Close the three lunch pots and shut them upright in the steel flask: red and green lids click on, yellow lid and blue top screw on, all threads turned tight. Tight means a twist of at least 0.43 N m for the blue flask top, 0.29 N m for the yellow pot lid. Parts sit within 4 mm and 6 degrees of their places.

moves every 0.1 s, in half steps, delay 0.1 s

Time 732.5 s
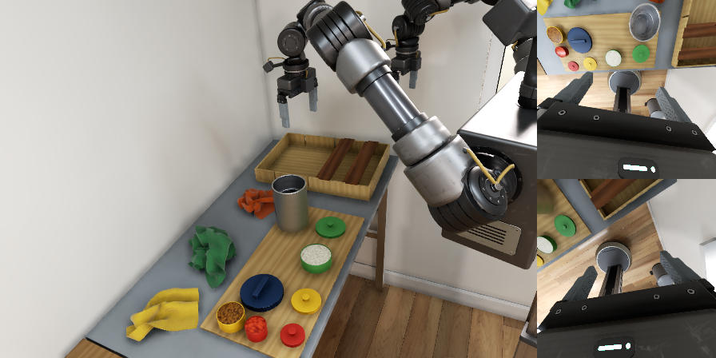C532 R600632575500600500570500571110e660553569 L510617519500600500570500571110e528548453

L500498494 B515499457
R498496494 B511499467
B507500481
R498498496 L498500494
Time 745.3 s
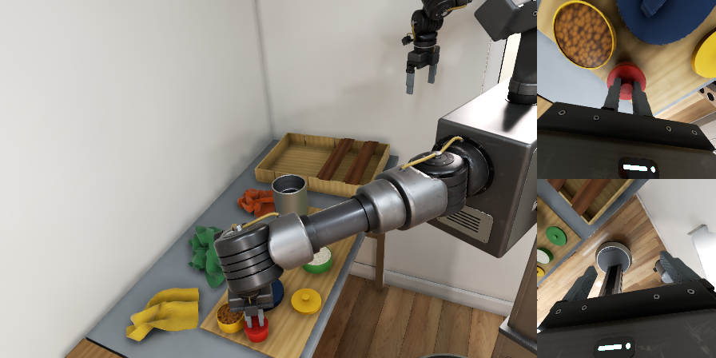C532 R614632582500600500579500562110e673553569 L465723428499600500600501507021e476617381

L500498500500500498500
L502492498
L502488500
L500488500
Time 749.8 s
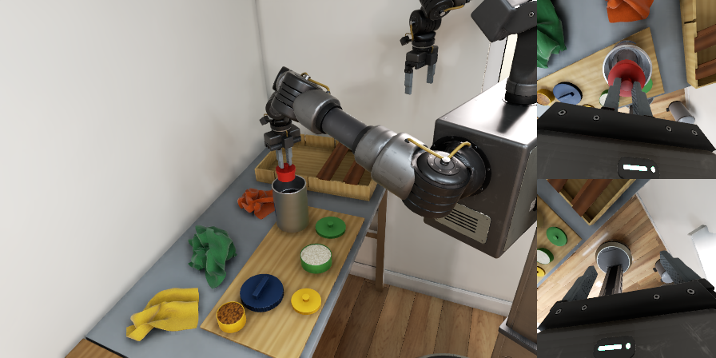C532 R613632582500600500579500562110e673553569 L494672544499600500589500545021e507588484

hold
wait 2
L504512496500500498500
L506526494
L506546494
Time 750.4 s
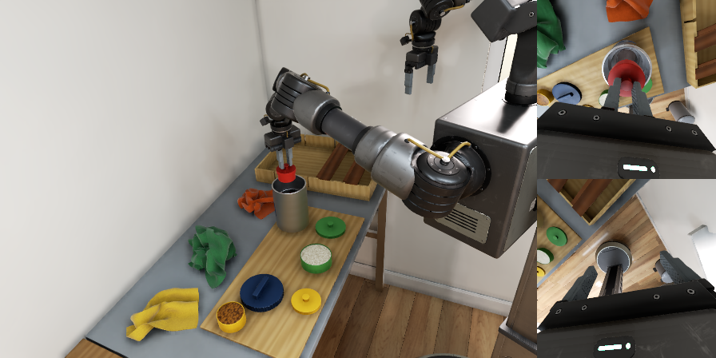C532 R613632582500600500579500562110e673553569 L495673544500600500589500545021e506589484

L504562496
L504582496
L502594498
L500596498e504562510
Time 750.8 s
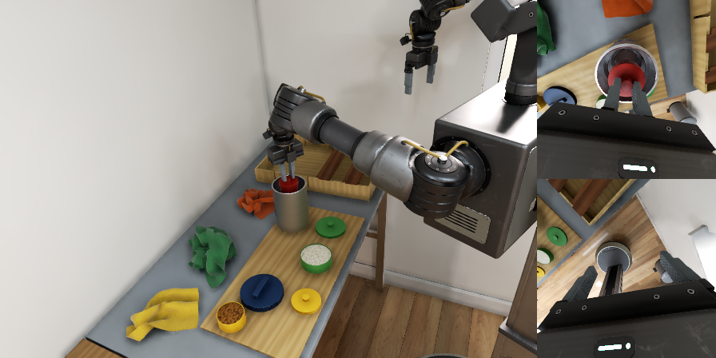C532 R613632582500600500579500562110e673553569 L495687543500600500589500545021e504597484

L500588500e511554514
Re500500502 L502572500e510548512
L502560500e508542506
Re500508496 L500550498e506538506
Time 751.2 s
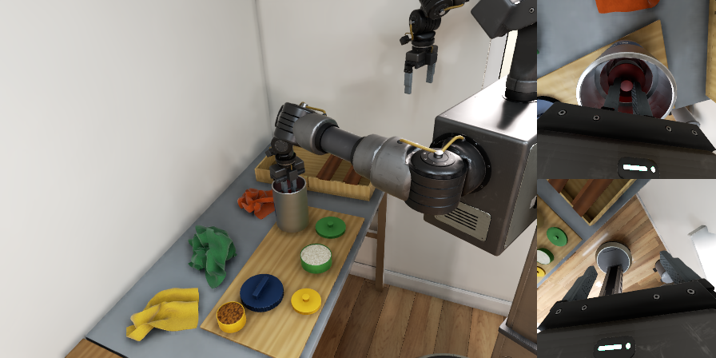C532 R613632582500600500579500562110e673552569 L496704543501600500589500545021e506608487

L500530500
L500522498
L500508500
hold
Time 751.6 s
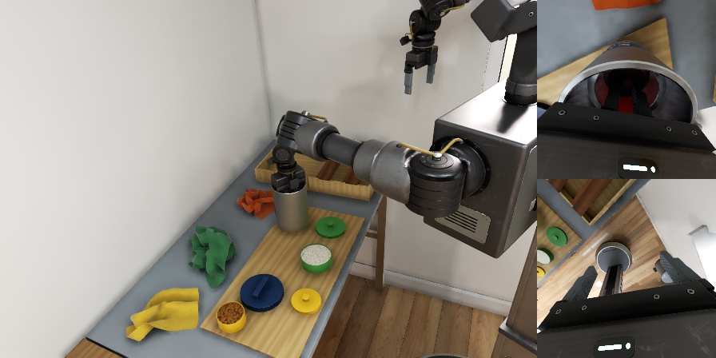C532 R613632582500600500579500562110e673553569 L495711543500600500589499545021e506614487

hold
hold
hold
L500500500498500500510
L500500500498500500508
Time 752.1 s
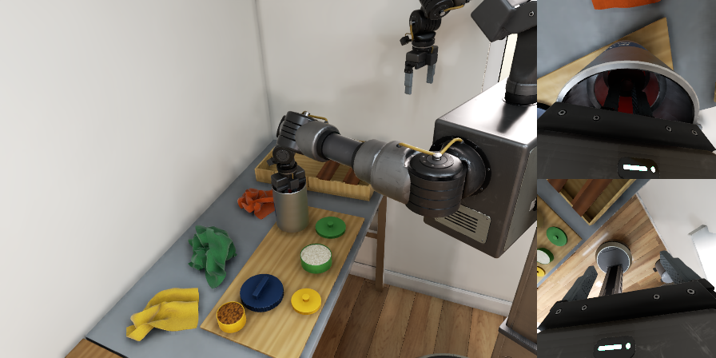C532 R613632582500600500579500562110e673553569 L496711543500600500589500545021e507614487

L500500500500500500500
hold
hold
hold
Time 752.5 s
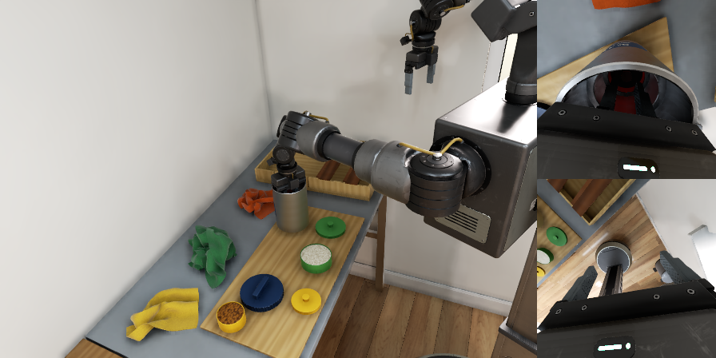C532 R613632582500600500579500562110e673553569 L496711543500600500589500545029e507615488

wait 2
L500486500
L500468500
L500444500
L500428500500500500516
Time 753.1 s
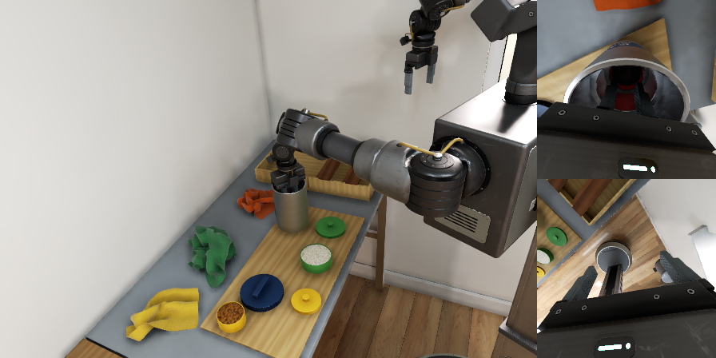C532 R613632582500600500579500562110e673553569 L495707543500600500589500545029e507612487

L500414500
L498412498500498500500
L500422492500496500500
L499438480e483446477
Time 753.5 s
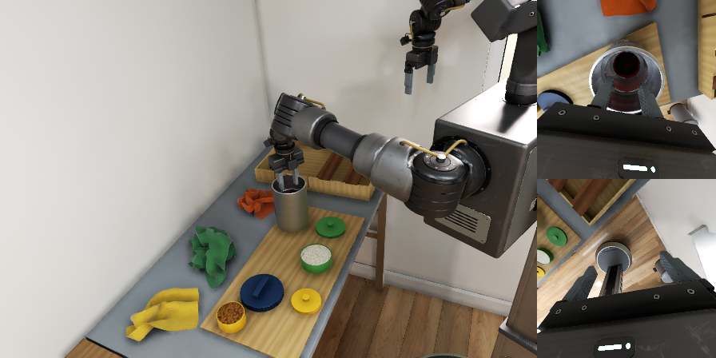C532 R613632582500600500579500562110e673553569 L495690543500600500589500546045e504602485

L500458460500496500500
L504474436
L507490412500496498500
L508502394498494498500
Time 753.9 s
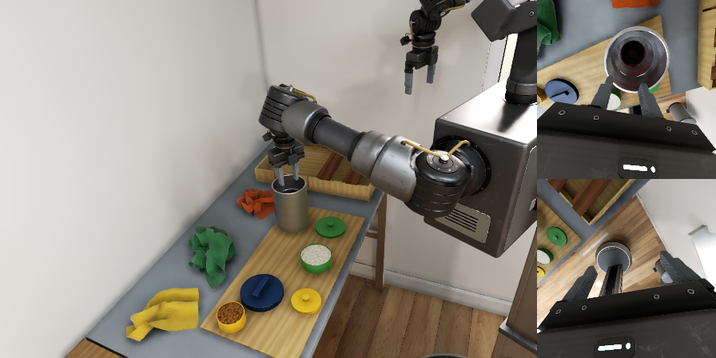C532 R613632583500600500579500562110e673553569 L496682534499600500588500548045e498593477

L508514388498494498500
L508522388500494500500e443504412
L510528390500494500500e449510414
L510532390500494500500e455516416
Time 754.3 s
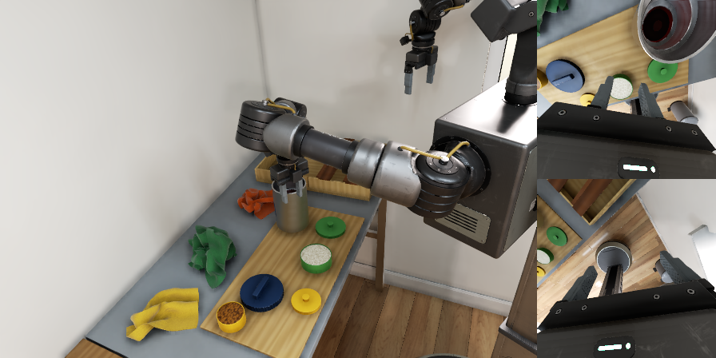C532 R613632582500600500579500562110e673553569 L498685511500600501586500552045e485592459

L508536390498494498500e461522419
L506542390498494498500e467526423
L506544394498494498500
L506548394500494500500
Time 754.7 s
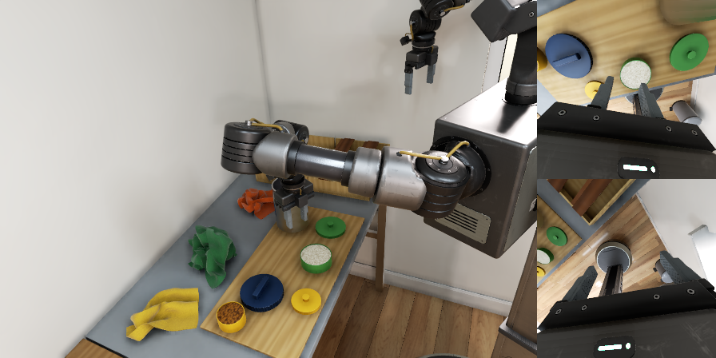C532 R613632582500600500579500562110e673553569 L499693489500600500583500555045e476596442

L504550396500494500500
L504554400500494500500
L502556406500494500500
L503556414500494500500e491538434
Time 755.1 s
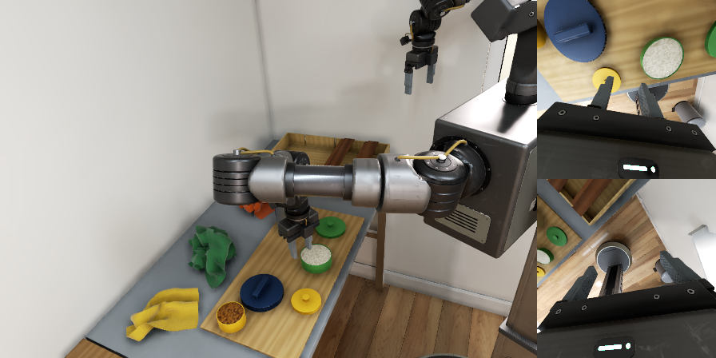C532 R613632582500600500579500562110e673553569 L500704468500600500581500559045e472604426

L501554426
L500548440498496500500
L498538456e498542452
L499528470500498500500e501532462
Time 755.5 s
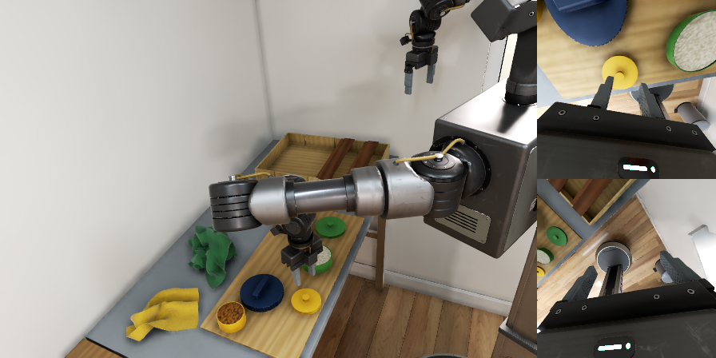C532 R613632582500600500579500562110e673553569 L501714454500600500579500561045e471611413

L501518482e501520476
L500510490
hold
hold
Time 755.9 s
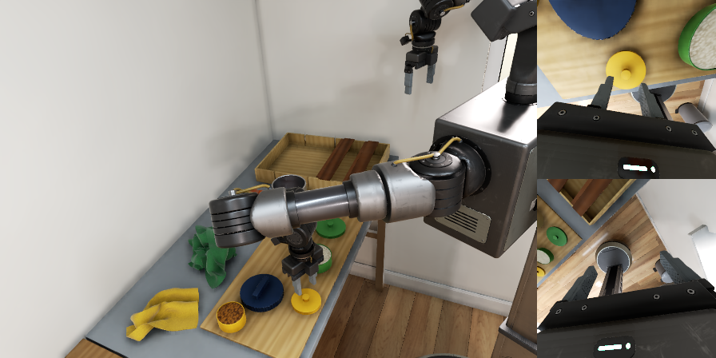C532 R613632582500600500579500562110e673553569 L501717451500600500579500562045e471616408

hold
hold
L500512500500500500492
L498526500
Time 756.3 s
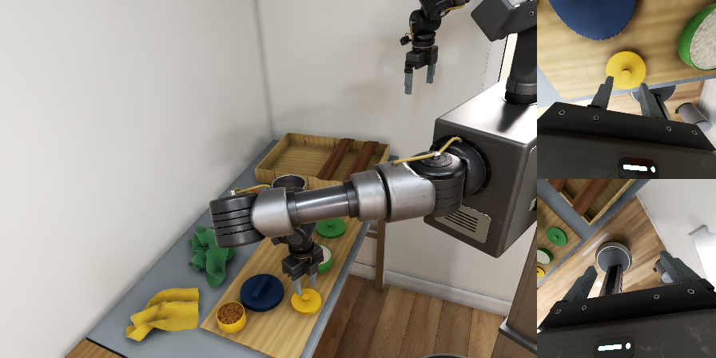C532 R613632582500600500579500562110e673553569 L501717451500600500579500562045e471616408

L498540500
L498548500
L500544500
L500534500
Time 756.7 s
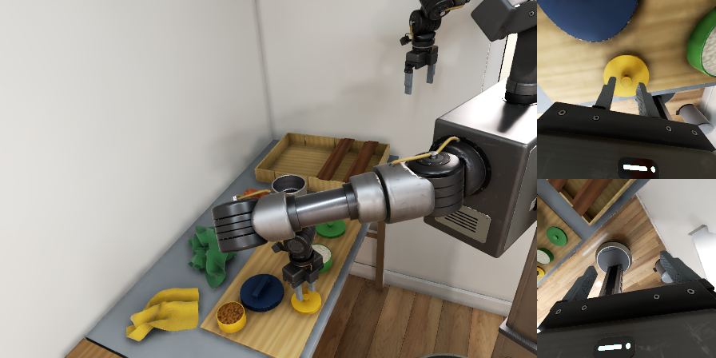C532 R613632582500600500579500562110e673553569 L500726451500600500579500562037e471621409

L500520500
L500510500
L500504500
hold
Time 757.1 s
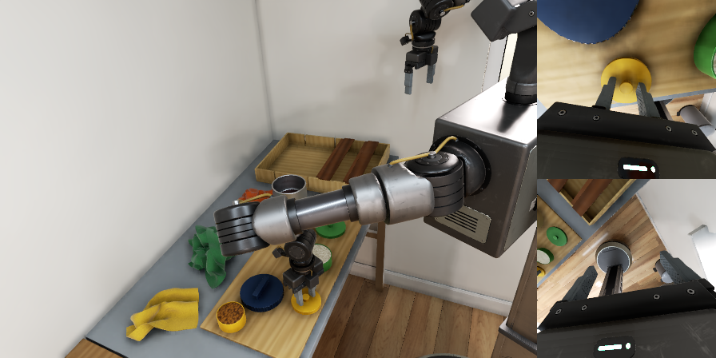C532 R613632582500600500579500562110e673553569 L500730451500600500579500562037e472624410

hold
L500498500500500500464
hold
hold
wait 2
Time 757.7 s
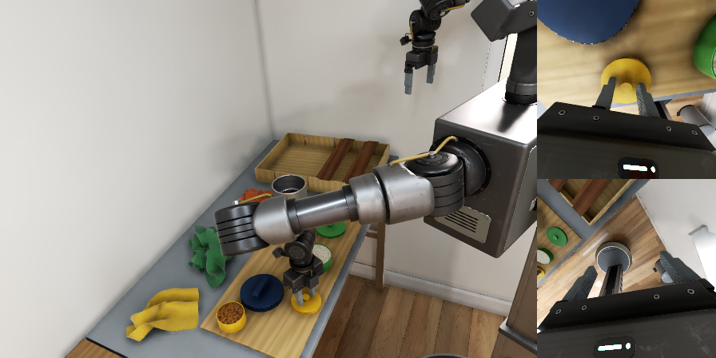C532 R613632582500600500579500562110e673553569 L500730451500600500579500562037e472624410

hold
hold
hold
hold
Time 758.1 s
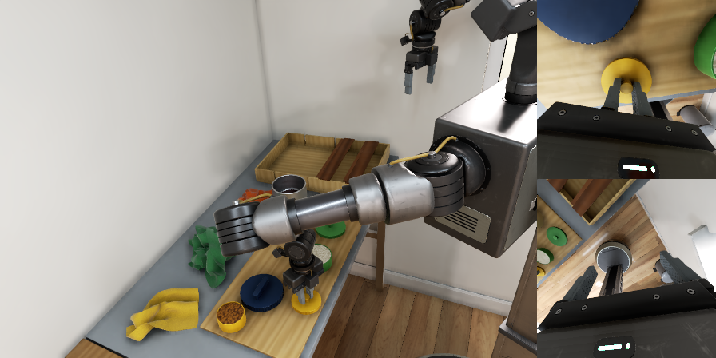C532 R613632582500600500579500562110e673553569 L500730451500600500579500562021e472624410

hold
L500488500500498500500
L498474498500494500500
L490456496500486500500
L480444491500478500500e497458474
L457434484500468500500
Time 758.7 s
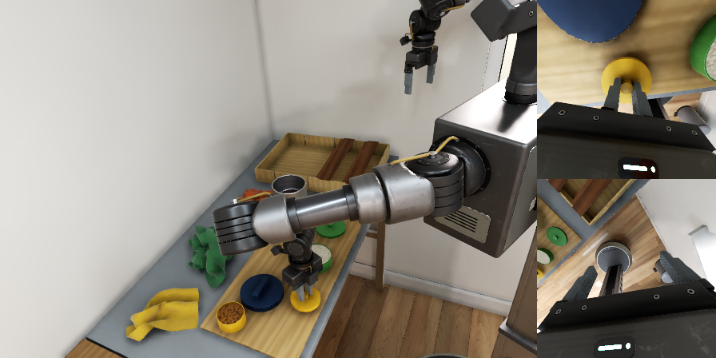C532 R613632582500600500579500562110e673553569 L499725451500600500576500565021e471621408

L439432478500462500500
L419442477500460500500
L409458477498460500500
L401478480498458500500
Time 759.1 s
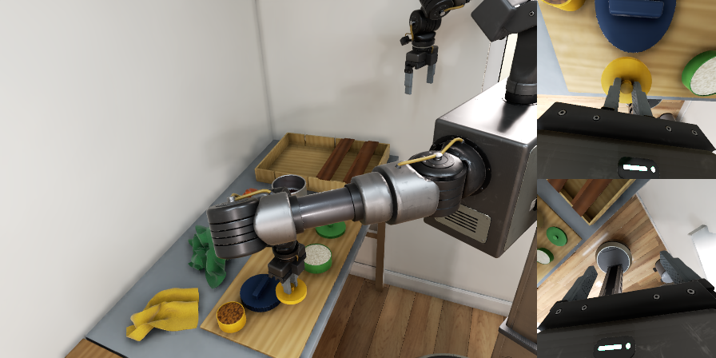C532 R613632582500600500579500562110e673553569 L488712447500600500558500582021e472613396

L397490484500458500500
L397498486500460500500
L401500486500462502500
Re502500500 L411502485500466502500e498494506
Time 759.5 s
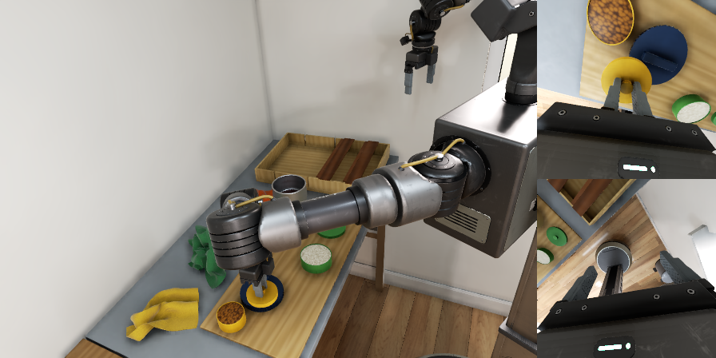C532 R613632582500600500579500562110e673553569 L468709443501600500532500595021e473611390

L421500487500470502500
L436498490500474502500
L446498490500478500500
L458498492500484500500
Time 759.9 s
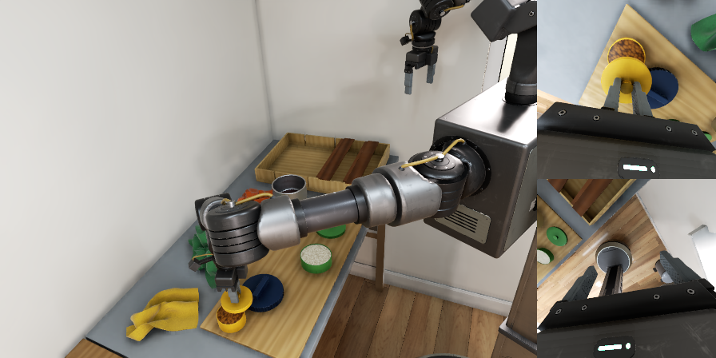C532 R613632582500600500579500562110e673553569 L452709440500600500510500599021e473611391

L470498493500488500500
L482498497498492502500
L492500498
hold
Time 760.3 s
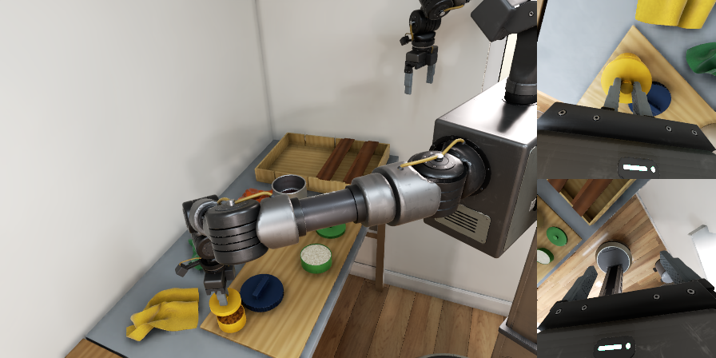C532 R613632582500600500579500562110e673553569 L445709439500600500501500600021e473611393

L500500500
hold
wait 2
L504510502
L510520504502500500500
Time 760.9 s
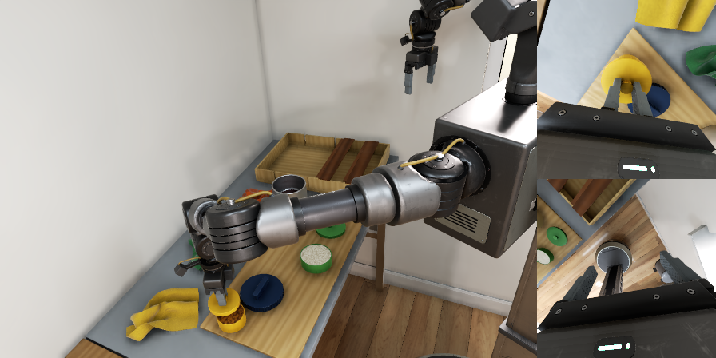C532 R613632582500600500579500562110e673553569 L444709439500600499501501600021e473611393

L512534506
L508540506
L506540502
L502532502
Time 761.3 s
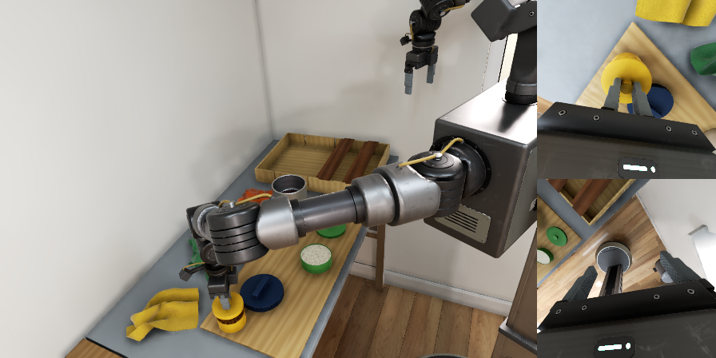C532 R613632582500600500579500562110e673553569 L446715440500600500501500600021e472614395

L500526502
L500520500
L502512500
L502506500
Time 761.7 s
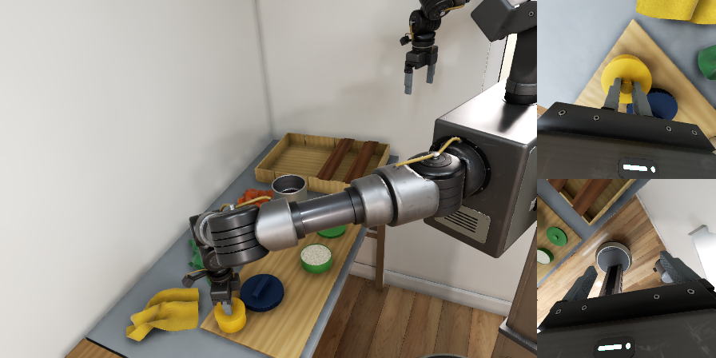C532 R613632582500600500579500562110e673553569 L446721440500600500501500600021e472617396

hold
hold
L500502498
L500498498
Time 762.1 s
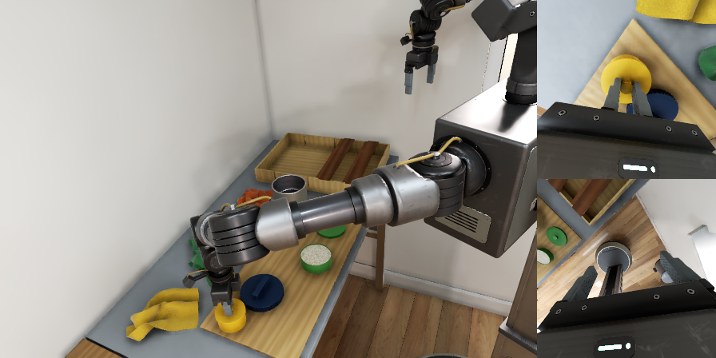C532 R613632582500600500579500562110e673553569 L446721440500600500501500600021e472617397

hold
L500498498
L500506498
L502512498
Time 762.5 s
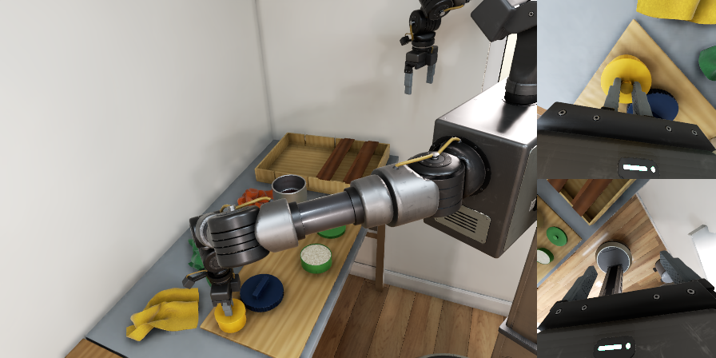C532 R613632582500600500579500562110e673553569 L446721440500600500501500600021e472617396

hold
L500504500
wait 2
L500510500
L500516500500504500500
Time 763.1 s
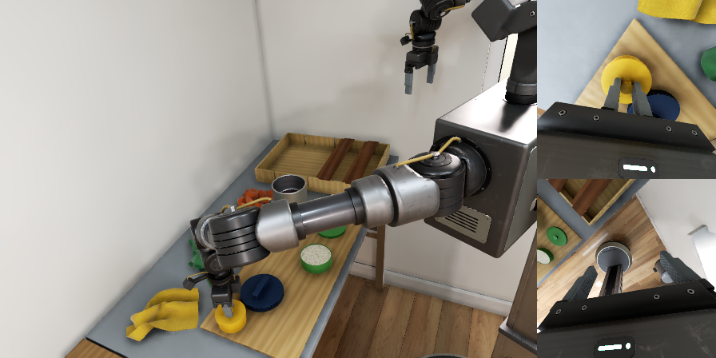C532 R613632582500600500579500562110e673553569 L446722440500600500501500600021e472617396

L500518500500532500500e498500510
L500518500500566498500e497492516
L500518500498596498500e498500512
L500518500498616498500e500504508
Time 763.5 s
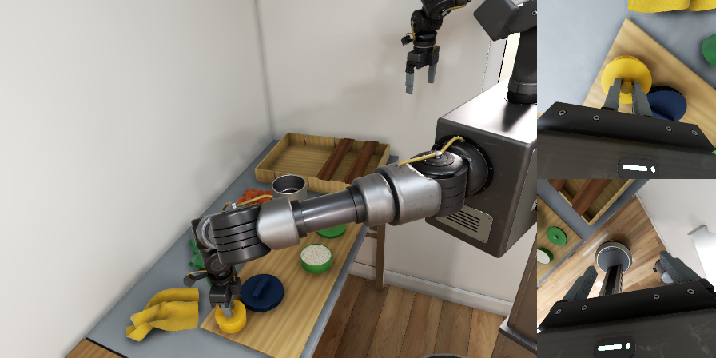C532 R614632582500600500579500562110e673553569 L446722440500600501521499598021e472616398

L500518500500626500500e498506506
L500518500500628500500e500510502
L500518500500628500500e500504504
L500518498500628498500e498508506
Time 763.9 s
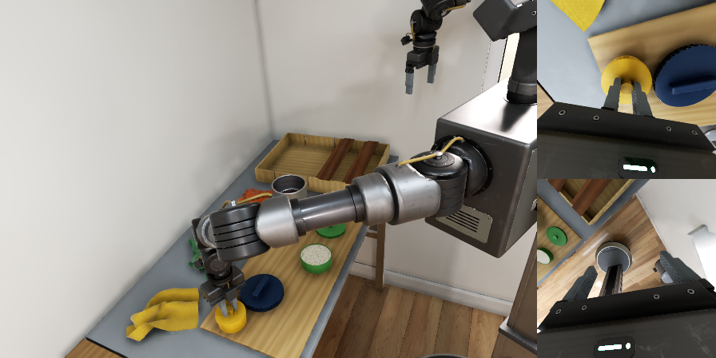C532 R614632582500600500579500562110e673553569 L446722440499600500586500550021e472616398

L500518498498628498500e500508506
L500518498498628500500e500508504
L500518498500628500500e498504506
L500518498500630500500e498510504
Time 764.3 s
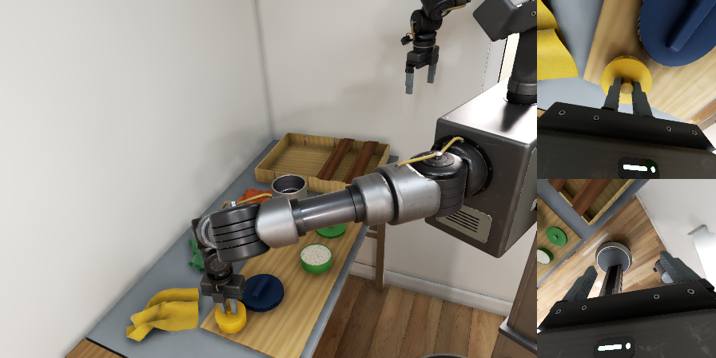C532 R614632582500600500579500562110e673553569 L447722440500600500594500466021e472616398

L500518498500630498500e500508504
L500518498500626498500e500508504
L500518498500612500500e498510504
L500518498500592500500
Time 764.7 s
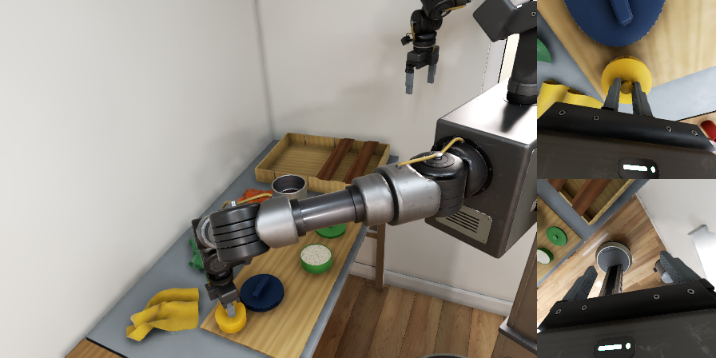C532 R614632582500600500579500562110e673553569 L447723440500600501534500406021e472616398

L500518498500556500500
hold
hold
hold
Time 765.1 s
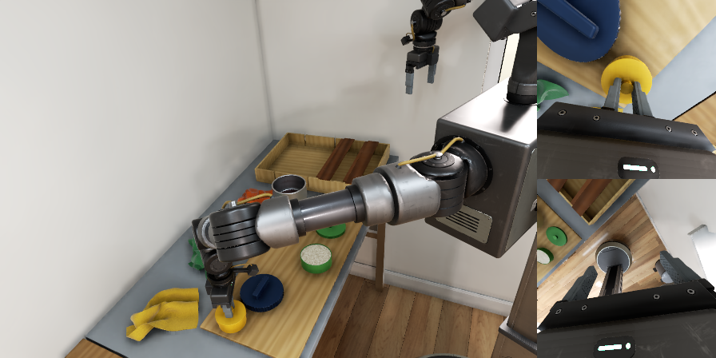C532 R614632582500600500579500562110e673553569 L447723440500600501492501400020e472616398

L500508498498502498510
L500500498498498498500
L500498500500478498500
L500496500500454500500
L502496500500432500500
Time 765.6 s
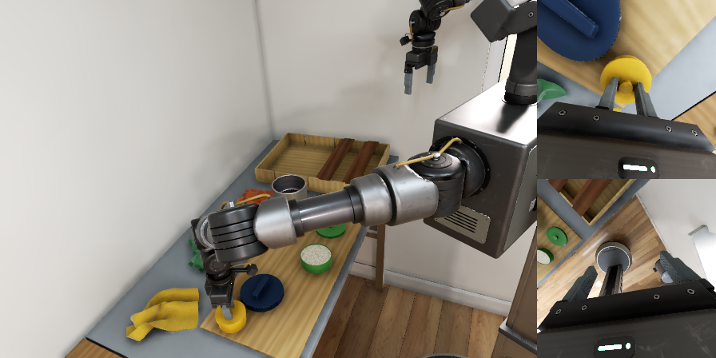C532 R613632582500600500579500562110e673553569 L446723440501600500497500400030e472616397

L502498500500418500500
L500500500500412500500
L498502500500412500500
L498502500498422500500
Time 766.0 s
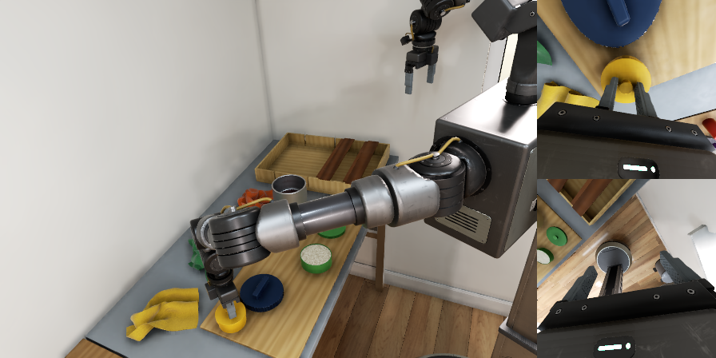C532 R613632582500600500579500562110e673553569 L447722440500600501548500412030e472618396

L500500500500436500470
L502498500500462500500
hold
L500500500
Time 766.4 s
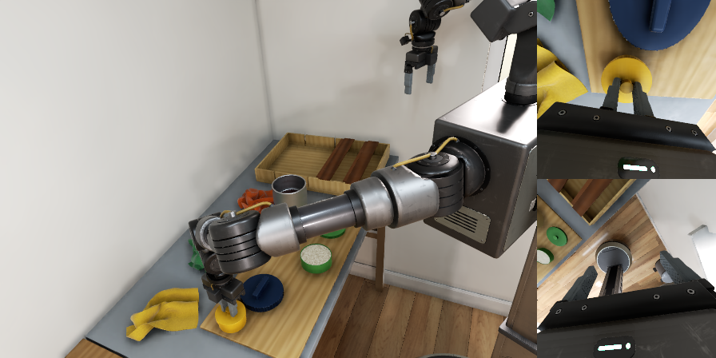C532 R613632582500600500579500562110e673553569 L446722439500600500581500442021e473619395

L500502500500506500500e498492506
L500508500500532500500
L500516500500562500500
L500518500500594500500
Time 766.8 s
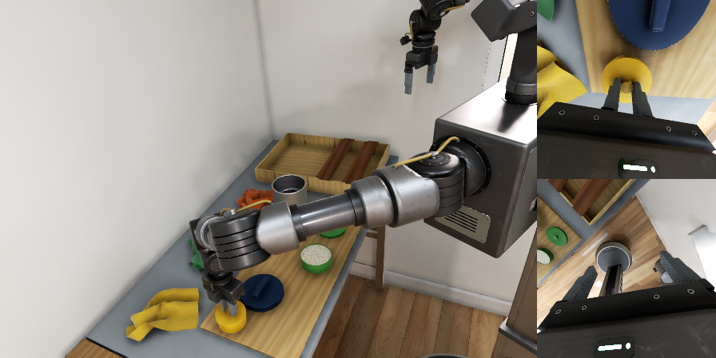C532 R613632582500600500579500562110e673553569 L446722439500600500577500436021e472618396

L500518500500612500500
L500518500500624500500
L502518500500626498500
L502520500500624498500
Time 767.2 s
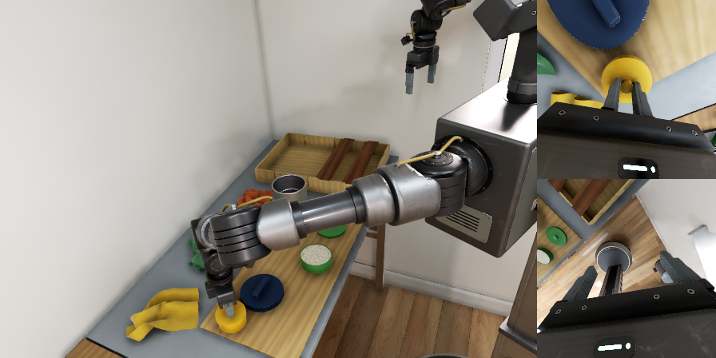C532 R614632582500600500579500562110e673553569 L446723440500600500517500401021e472617397

L502520498500624500500
L502526498500624500500e500510504
L502530498500624498500e498514510
L500536498498624498500e500522510
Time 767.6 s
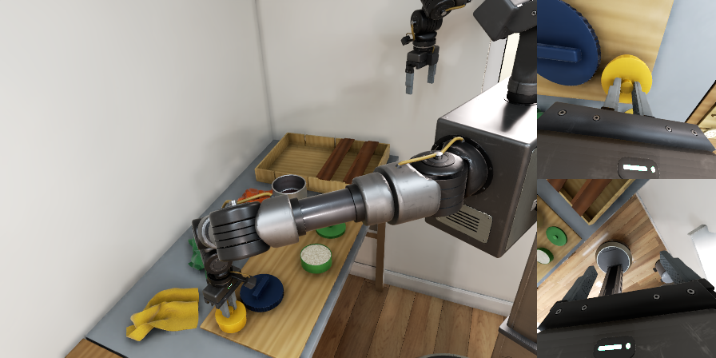C532 R614632582500600500579500562110e673553569 L446723440499600501437500422021e472616398

L500538498498626498500
L500540498500624498500
L500540498500622498500e500514508
L500540496500608498500
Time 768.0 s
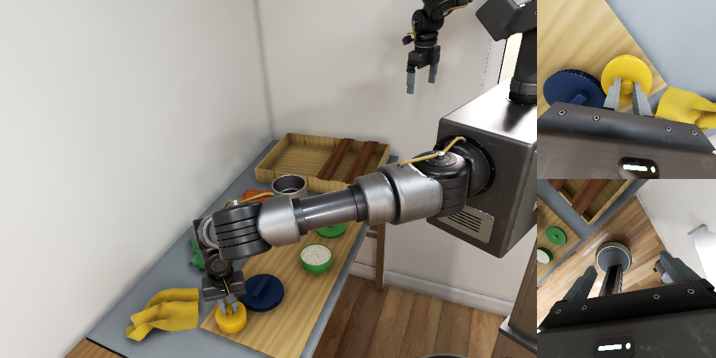C532 R615632582500600500579500562110e673553569 L447723440499600500400499496021e472616399

L500540496500588498500
L500540496498556498500
hold
L498540496
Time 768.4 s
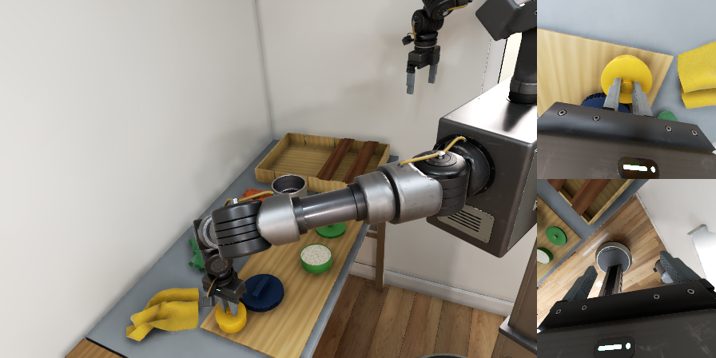C532 R615632582500600500579500562110e673553569 L447723440500600501415499552021e472616399

hold
hold
L498526494
L498510494
L496480496500498498500
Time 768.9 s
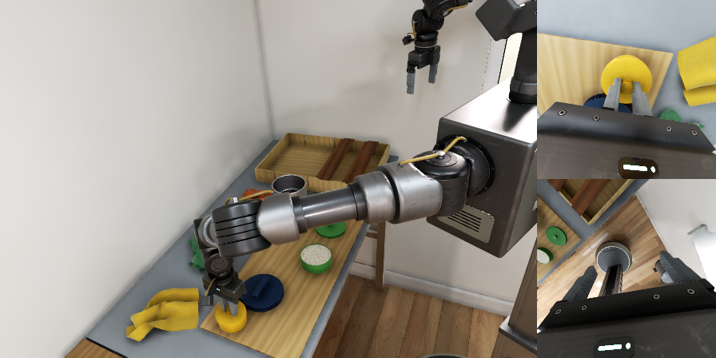C532 R615632582500600500579500562110e673553569 L447723440500600500416499554021e472616400

L496448498500488498500
L496414512500474500500
L501400526500466500500
L510402548500460500500
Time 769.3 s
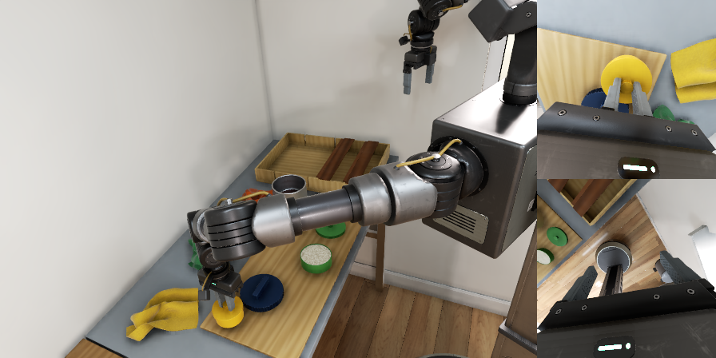C532 R612632582500600500579500562110e673553569 L445715440501600500412500548021e472612396

L519412565498458500500
L527426577498458500500
L533434585500456500500e496468552
L541440588500456500500e498466564
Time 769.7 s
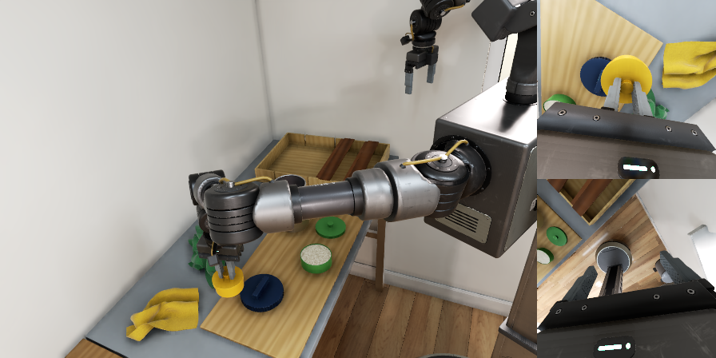C532 R613632582500600500579500562110e673553569 L449697452500600500402500521021e472605401

L547446590500458500500e501460570
L552452592500458500500e505458576
L552458592500456500500e509456582
L552462594500456500500e513464584
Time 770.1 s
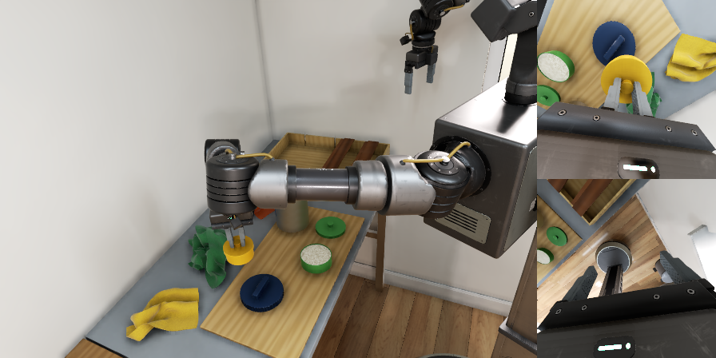C532 R613632582500600500579500562110e673553569 L457686470500600500400500491021e472597414

L552466594500458500500e517470587
L554470596500456500500e523468591
L556472598500456500500e527472591
L556476596500458500500e529486589
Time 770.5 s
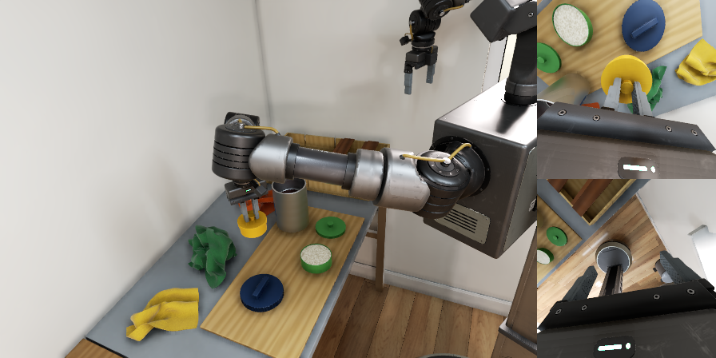C532 R613632582500600500579500562110e673553569 L468679489500600500408500461021e475590432

L556480598502458500500e535486591
L554484598502456500500e544482594
L554486598500456500500
L554488598500458500500
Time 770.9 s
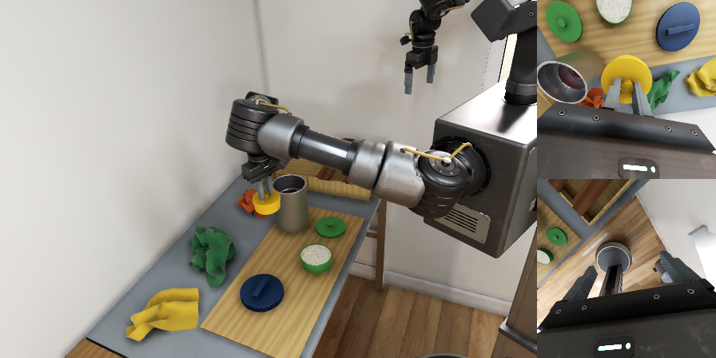C532 R613632582500600500579500562110e673553569 L479675509500600500424500436021e482586451

L554492594500460500500e557500590
L549494586500462500500e559500582
L543496578502466502500e557502572
L534498565502472500500
